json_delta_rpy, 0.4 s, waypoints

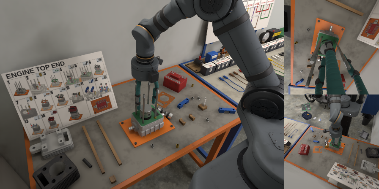R 534 74 153, 0 0 -100, 49 87 0, 70. Base. Camera 35 383 684, 65 -39 -65, -50 -86 2

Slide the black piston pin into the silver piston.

{"arm": {"position": {"x": -0.3, "y": 0.1, "z": 114.4}, "rotation": {"roll": 0.0, "pitch": 0.1, "yaw": 0.0}}, "base": {"forward": 0.0, "left": -0.1, "turn_left": 0.0}}
